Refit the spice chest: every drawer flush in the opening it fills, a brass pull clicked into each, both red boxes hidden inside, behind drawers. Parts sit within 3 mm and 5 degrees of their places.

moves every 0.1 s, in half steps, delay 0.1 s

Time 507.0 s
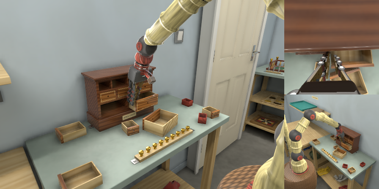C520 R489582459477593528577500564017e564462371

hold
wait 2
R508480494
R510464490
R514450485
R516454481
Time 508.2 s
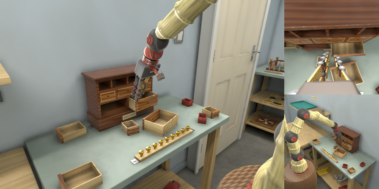C520 R495573451472590533577500564017e575456357

R541522514
R540532533
R538530534
R540528530
R538524527
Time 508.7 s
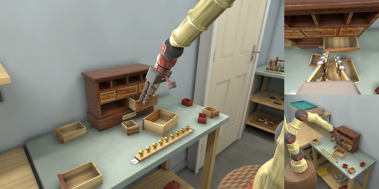C520 R506579453467586538577501564017e579456357

R519516526
R498504524
R484496525
R479496526
R476496528
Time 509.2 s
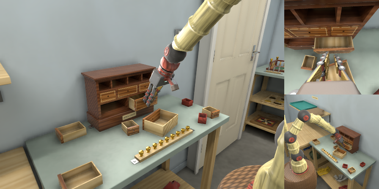C520 R509582459467586538577501564017e577459362

R477496530
R477496530
R479494528
R484496522
R491496514
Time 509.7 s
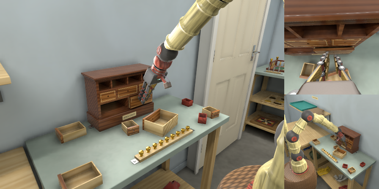C520 R502582467467586538577501564017e572461368

R495498506
R496496505
R498496504
hold
hold
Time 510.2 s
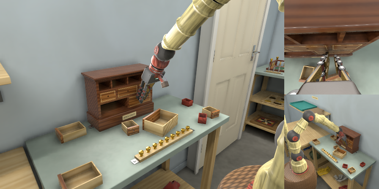C520 R501582469467586538577501564017e571462370

R510494487496516498500
R523492470490532493511
R530490460486546491500
R530486463483554490500
R526484468480558490500
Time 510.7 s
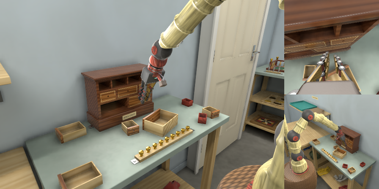C520 R503582464477590538587501549017e570460368

R524488475478558491500
R520494477476558495500
R517494480476558498500
R516496481477556500500
R515502484476556501500
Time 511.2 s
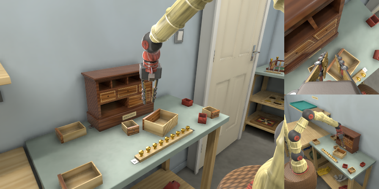C520 R508580459497596528600501506028e567460369

R513510488478556504500
R513518490478556507500
R511530492479554508500
R509540496482550509500
R508534497488534507500
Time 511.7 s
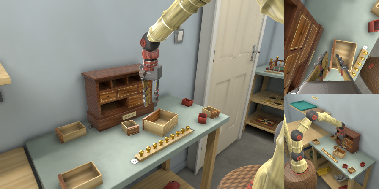C520 R511583455503600507591500458028e564463377

R503516498
hold
hold
hold
R504510499500502500500
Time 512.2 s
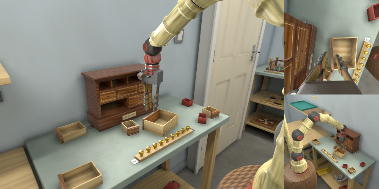C520 R512589455500600500581500441028e563465380

R507524500
R506532498500502500500
R503528500
R502524499
R503520498501500502472
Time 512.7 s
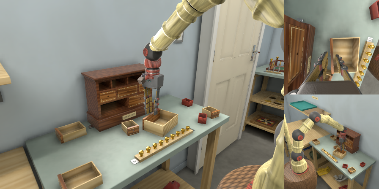C520 R512595455500600500580500440028e562467382

R503514498
R503508498500500500500
hold
hold
hold
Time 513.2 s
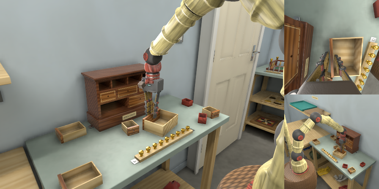C520 R512599455500600500580500440016e561469384

hold
R502476496500480500500
R500456490500460500500
R497444482501442502500
R495448474500436500500
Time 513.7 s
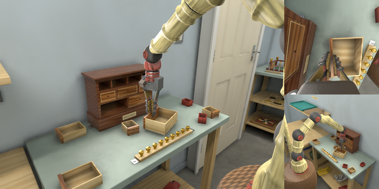C520 R512595454500600500587500451010e562467382

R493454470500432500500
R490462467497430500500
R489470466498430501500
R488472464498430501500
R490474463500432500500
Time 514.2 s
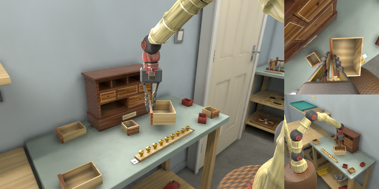C520 R509585447500600500600500508010e565462374

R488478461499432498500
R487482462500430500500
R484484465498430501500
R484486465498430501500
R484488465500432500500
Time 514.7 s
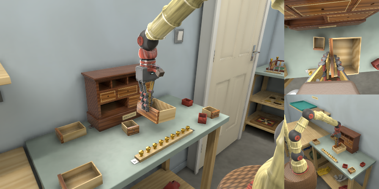C520 R506581438500600500577500564012e566459368

R482490466500430500500
R480492467500430500500
R478492471498430501500
R480494473498432501500
R478494477500432500500
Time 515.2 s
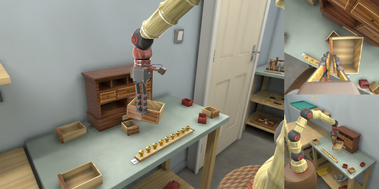C520 R500579429500600500526500597010e565458364

R476496481500432500500
R472498489500430500500
R469500496498432501500
R469500506498434501500
R470498513501440502500
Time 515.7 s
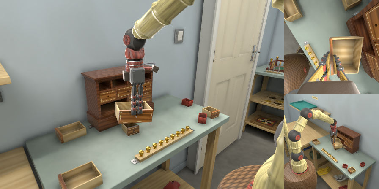C520 R493579426500600500466500594010e562459364

R475496516501458502500
R482496513501474502500
R492496509501488502500
R496496505501494502500
hold
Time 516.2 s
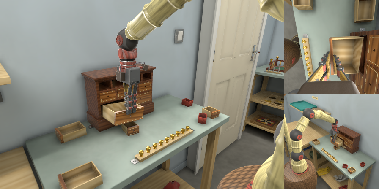C520 R487580429500600500437500578010e558461367

hold
R503496500500500500500
hold
hold
hold
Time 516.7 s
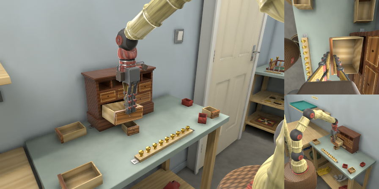C520 R486580429500600500436500577010e557461367

hold
R499498498504500499500
R496500498507500500500
R496500501
R496498505
R496496508
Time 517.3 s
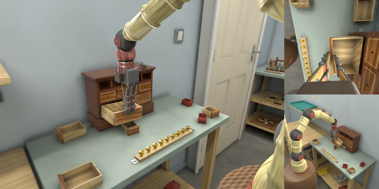C520 R485580430501600503436498577010e557462367

R495496506
R496496505
R495496506
hold
R502498499501500502500
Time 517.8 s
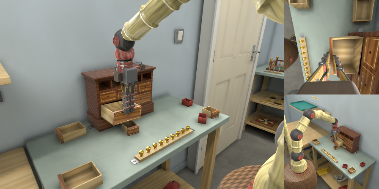C520 R485580431501600502436499577010e555463368

R502498499
hold
hold
hold
hold
R505494496504500502500
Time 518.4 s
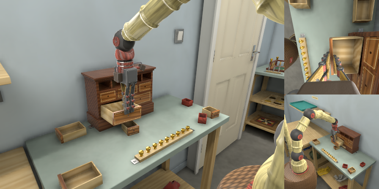C520 R485581430501600502436499577010e555462368

R508496491
R512496486
R512496486
R508494491
R505496496
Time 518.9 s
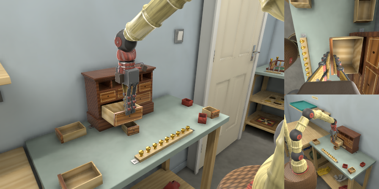C520 R486580428500600504436497577010e557461366

hold
hold
hold
R502494499500502500500
R499494498500508500500
R494496499498510501500
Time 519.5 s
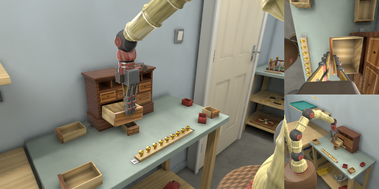C520 R486580428501600503437498577010e557461366

R494496502
R496496505
R498494507
R498496507
R496496505
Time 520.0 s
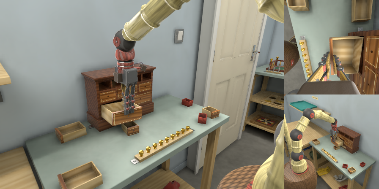C520 R485580429501600502440498580010e556462367

R497496502
R493496498
R492496499
R494496502502496503500
R503496500500500500500
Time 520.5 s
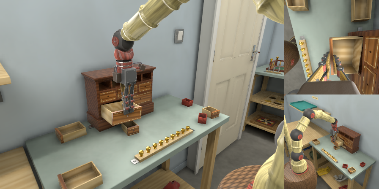C520 R484580430502600502440499580010e555462368

hold
hold
hold
hold
hold
R505496496
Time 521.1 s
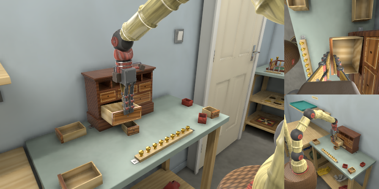C520 R484580430503600502440500580010e555463368

R508496491
R512496486
R512494486
R508496491
hold
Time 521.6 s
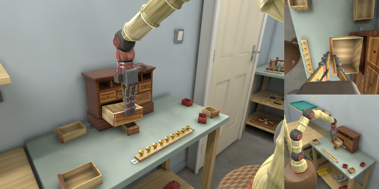C520 R486580428502600502440499580010e556461366

hold
hold
hold
R503494500501496502500
R505492504501490502500
R508490507501486504500
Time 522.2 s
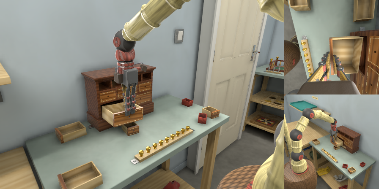C520 R486580427502600502440499580010e557461366

R509490508501486504500
R506492508501488502500
R500496507
R496498505
R495496506
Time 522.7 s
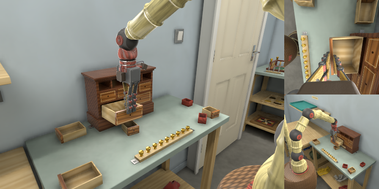C520 R487579430500600503432498573010e558461366

R498494507
R498494507
R499496508
R503498510
R506498511502500503500
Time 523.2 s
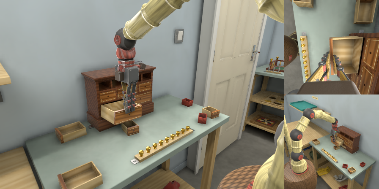C520 R485579431501600502432499574010e556462368

R500496507502502503500
R502496499500500500500
hold
hold
hold
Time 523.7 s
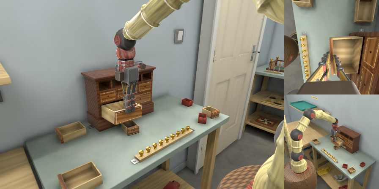C520 R486580431501600501433500574010e556462368

hold
hold
R506496495
R510496490
R513496488
R513496488
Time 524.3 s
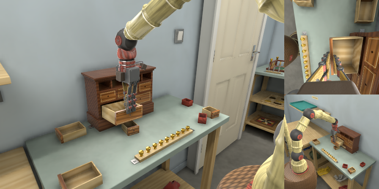C520 R486580430501600501433500574010e557462368

hold
hold
R502496499
hold
hold
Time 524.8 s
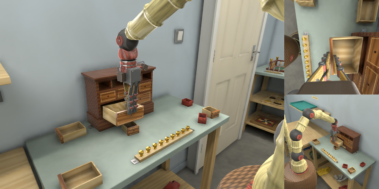C520 R488580429501600501433500574010e558461367

R500494497500502500500
R496494495502508499500
R494492495502512499500
R492492493500514497500
R492492493499512498500
R493494498500508500500
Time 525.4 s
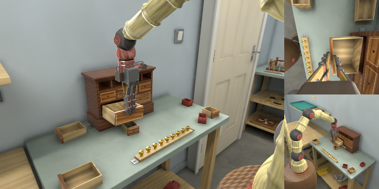C520 R486579428503600502438500579010e557461366

R495496504
R496498508
R496498508
R498496507
R498494504
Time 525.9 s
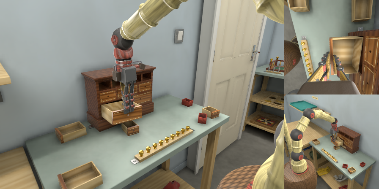C520 R484579429503600501441501581010e555462368

R496494498
R494496495
R496496498501496502500
R500496503500494503500
R499498506500492503500
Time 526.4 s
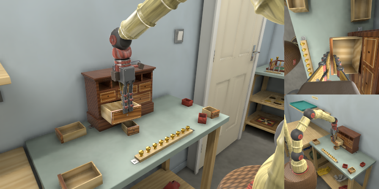C520 R483579429504600502441501581010e554463368

R500498507500492503500
R499496506
R498496507500494503500
R498496507
R503496500500500500500
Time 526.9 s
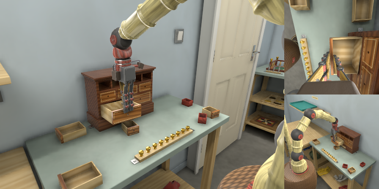C520 R484579431504600501438502578010e554463369

R499496498502500503500
R500496497502500503500
hold
hold
hold
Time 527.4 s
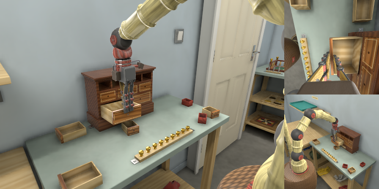C520 R484579431504600501437502578010e554463369

R499496498
R502496493502498503500
R506496488
R511494484
R514494485
R511494492
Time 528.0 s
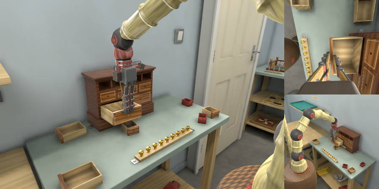C520 R485579429503600502437500577010e555462367

R506498495
hold
hold
hold
R506496501501498502500
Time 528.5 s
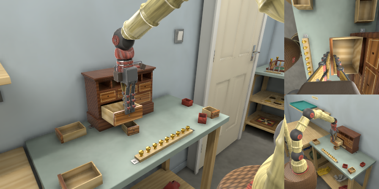C520 R485579428503600502437501577010e556461367

R508496504502492503500
R510496507504488505500
R508496507
R500496507
R496496508
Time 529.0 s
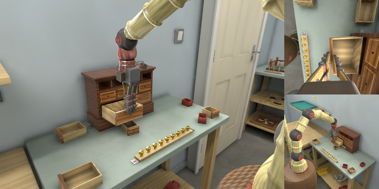C520 R487579429501600503432498573010e558461366

R495496506
R496496505
R498496504
R500496507501498502500
R504496509
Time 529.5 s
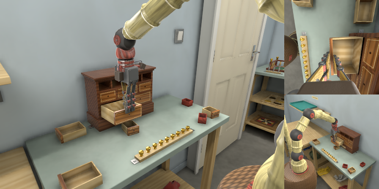C520 R485579430501600503433499574010e556462367

R503496500500500500500
R500496497
hold
hold
hold
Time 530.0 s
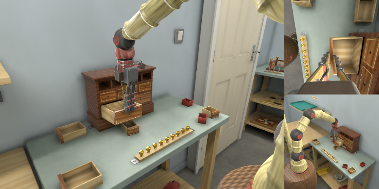C520 R485579431502600502433500574010e556462368

hold
R506496495
R510496490
R512496486
R512496486
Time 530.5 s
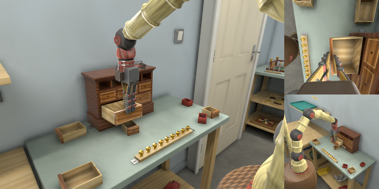C520 R486579430502600502433499574010e557461367

hold
hold
hold
R500496500502502499500
R498494501504504499500
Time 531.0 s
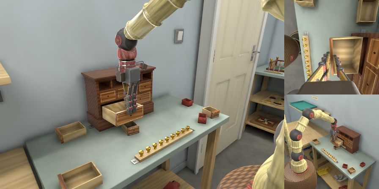C520 R487579428502600502433499574010e558461366

R496494501506504498500
R496494501506504498500
R497494502503504498500
R497494502503504498500
hold
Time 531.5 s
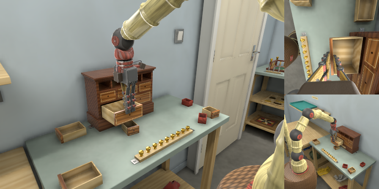C520 R486579429504600506435498576010e556461366

hold
hold
hold
R504496499
R507498500501496502500
R512498499502490503500
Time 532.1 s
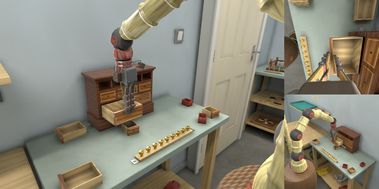C520 R486579429505600507436498577010e556461366

R510496500504490502500
R502494503
R496496505
R493498508
R496496508
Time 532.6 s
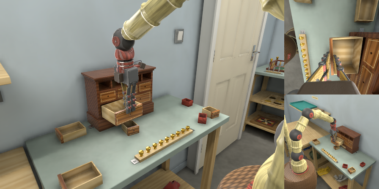C520 R486579430503600508432496573010e557461365

R499494506
R504494505
R508496504
R505496504500502500500
R501496502500506500500
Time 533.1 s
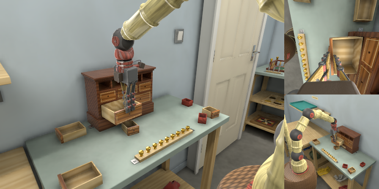C520 R486579431503600508432496573010e556461366

R496496501500508500500
R496496501501508502500
R496496501501506502500
R496496501500506500500
R496496501
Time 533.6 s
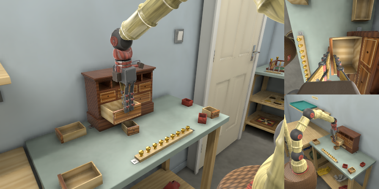C520 R484579432504600508435496576010e555462367

R497496502
hold
hold
hold
R491496512
R479496526
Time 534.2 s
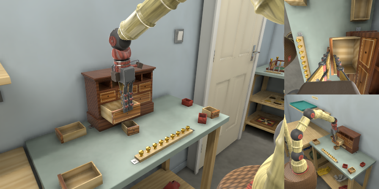C520 R483579432504600507436497577010e554462367

R472498536
R475500534501500502513
R487496520
hold
R502494499
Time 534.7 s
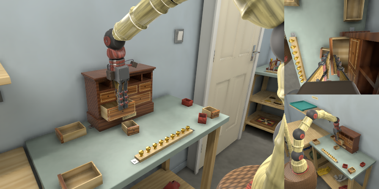C520 R477579439504600507436497577013e549466373

hold
hold
hold
hold
hold
R503486498
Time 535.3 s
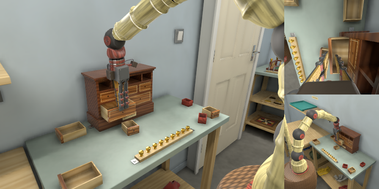C520 R477579439504600508436497577023e549466372

R503478498
R502470496
R504470495501500502500
R510478487512500513500
R520486477525500526500
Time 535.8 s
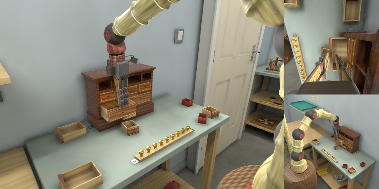C520 R477574439503600509436495577023e551465371

R529490468531498534500
R530488470533498538500
R527492472534498535500
R524498475531498532500
R514516482518498521500
